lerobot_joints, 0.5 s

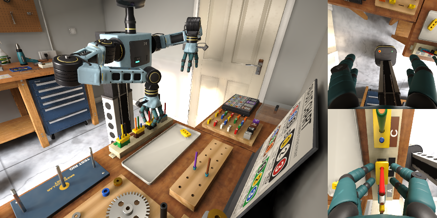R joints 73 76 -86 130 -101 84 65, 359 -268 66, -1 -1 -100, -99 17 1, 33, tips 19 -25 130, 19 25 130, -19 25 131, -19 -25 131. L joints 103 31 -82 106 -75 101 -13, 407 68 262, 0 0 -100, 0 -100 0, 112, tips 19 66 131, 19 -66 131, -19 -66 131, -19 66 131. Torso joints 747. Base. Camera 738 -850 482, -42 78 -46, 88 48 2
{"right_j1.pos": 72.9, "right_j2.pos": 75.6, "right_j3.pos": -86.0, "right_j4.pos": 129.8, "right_j5.pos": -101.4, "right_j6.pos": 83.8, "right_j7.pos": 64.5, "right_grip.pos": 30, "right_thumb_x.pos": 19.1, "right_thumb_y.pos": -24.6, "right_thumb_z.pos": 130.3, "right_index_x.pos": 18.6, "right_index_y.pos": 24.7, "right_index_z.pos": 130.5, "right_middle_x.pos": -18.6, "right_middle_y.pos": 24.7, "right_middle_z.pos": 130.9, "right_ring_x.pos": -18.6, "right_ring_y.pos": -24.9, "right_ring_z.pos": 130.8, "left_j1.pos": 103.1, "left_j2.pos": 30.8, "left_j3.pos": -81.5, "left_j4.pos": 105.6, "left_j5.pos": -74.9, "left_j6.pos": 101.4, "left_j7.pos": -12.8, "left_grip.pos": 100, "left_thumb_x.pos": 18.5, "left_thumb_y.pos": 66.1, "left_thumb_z.pos": 131.0, "left_index_x.pos": 18.6, "left_index_y.pos": -66.1, "left_index_z.pos": 131.0, "left_middle_x.pos": -18.6, "left_middle_y.pos": -66.1, "left_middle_z.pos": 131.0, "left_ring_x.pos": -18.6, "left_ring_y.pos": 66.1, "left_ring_z.pos": 131.0, "t1.pos": 747.3, "forward.pos": 0.0, "left.pos": 0.0, "turn_left.pos": 0.0}

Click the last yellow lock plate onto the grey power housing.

{"right_j1.pos": 81.4, "right_j2.pos": 76.3, "right_j3.pos": -80.4, "right_j4.pos": 131.2, "right_j5.pos": -90.8, "right_j6.pos": 92.9, "right_j7.pos": 63.7, "right_grip.pos": 30, "right_thumb_x.pos": 18.1, "right_thumb_y.pos": -25.1, "right_thumb_z.pos": 130.5, "right_index_x.pos": 18.6, "right_index_y.pos": 24.4, "right_index_z.pos": 131.5, "right_middle_x.pos": -18.6, "right_middle_y.pos": 24.2, "right_middle_z.pos": 131.4, "right_ring_x.pos": -18.6, "right_ring_y.pos": -24.5, "right_ring_z.pos": 131.6, "left_j1.pos": 103.0, "left_j2.pos": 30.8, "left_j3.pos": -81.6, "left_j4.pos": 105.8, "left_j5.pos": -75.0, "left_j6.pos": 101.2, "left_j7.pos": -12.8, "left_grip.pos": 100, "left_thumb_x.pos": 18.5, "left_thumb_y.pos": 66.1, "left_thumb_z.pos": 131.0, "left_index_x.pos": 18.6, "left_index_y.pos": -66.1, "left_index_z.pos": 131.0, "left_middle_x.pos": -18.6, "left_middle_y.pos": -66.1, "left_middle_z.pos": 131.0, "left_ring_x.pos": -18.6, "left_ring_y.pos": 66.2, "left_ring_z.pos": 131.0, "t1.pos": 748.5, "forward.pos": 0.0, "left.pos": -0.1, "turn_left.pos": 0.0}
